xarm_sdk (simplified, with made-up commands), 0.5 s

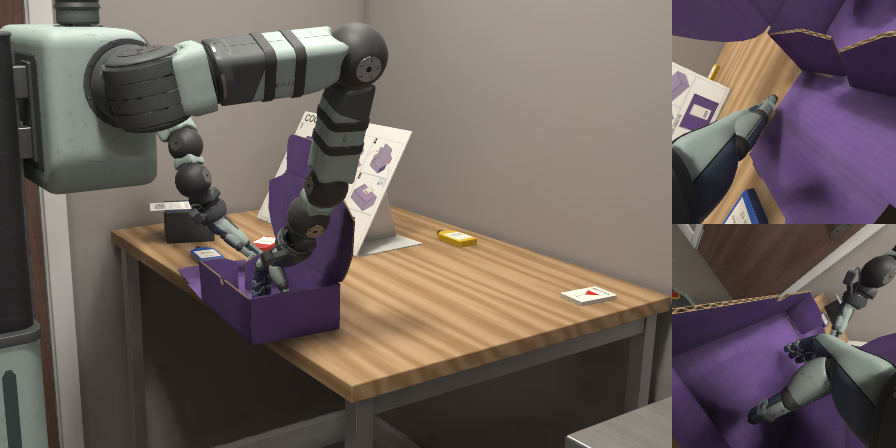R 355 -34 792, 5 2 -100, -9 100 1, 81, tips 13 -10 103, 18 89 104, 3 89 105, -11 90 102. L 399 221 771, -17 5 -98, -94 29 18, 24, tips 46 -88 62, 23 -121 81, 4 -129 86, -15 -122 82. Base. Camera -357 -1296 1307, 54 81 -25, 83 -55 1
right.set_servo_cartesian([355.1, -34.5, 791.6, 179.3, 2.9, -175.0])
right.set_gripper_position(850)
right.move_thumb(12.7, -10.4, 103.1)
right.move_index(17.6, 89.2, 104.1)
right.move_middle(3.1, 89.3, 105.0)
right.move_ring(-10.8, 90.4, 102.4)
left.set_servo_cartesian([398.5, 221.0, 770.9, 169.7, 0.0, -106.9])
left.set_gripper_position(257)
left.move_thumb(46.5, -87.7, 62.1)
left.move_index(22.8, -120.6, 81.1)
left.move_middle(3.6, -128.7, 85.8)
left.move_ring(-14.7, -121.7, 81.7)
base.move(0.0, 0.0, 0.0)

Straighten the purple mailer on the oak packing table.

right.set_servo_cartesian([354.7, -34.5, 791.7, 179.3, 3.0, -175.0])
right.move_thumb(13.3, -9.8, 103.2)
right.move_index(17.6, 89.1, 104.2)
right.move_middle(3.1, 89.0, 105.2)
left.set_servo_cartesian([364.1, 225.3, 763.3, 169.8, 0.0, -107.0])
left.set_gripper_position(256)
left.move_thumb(46.5, -87.9, 62.2)
left.move_index(22.9, -120.6, 81.1)
left.move_middle(3.5, -128.7, 85.0)
base.move(0.0, 0.1, 0.0)
